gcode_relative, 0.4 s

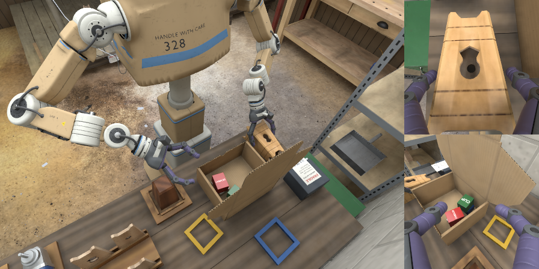R 438 -214 264, 61 64 -47, 72 -69 -1, 70, tips 0 -44 146, 0 43 146. L 396 182 59, 56 -1 -83, -3 -100 0, 99, tips 0 58 146, 0 -58 147. Base. Camera 710 -394 896, -46 35 -81, 56 82 4

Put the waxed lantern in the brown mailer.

T1 G91 G1 X0.0 Y0.0 Z0.0 A0.0 B0.0 C0.0 S70.7
T2 G91 G1 X0.0 Y0.0 Z0.0 A0.0 B0.0 C0.0 S85.8
T2 M100 (thumb) 0.0 -5.7 0.2
T2 M100 (index) 0.0 8.9 -0.1
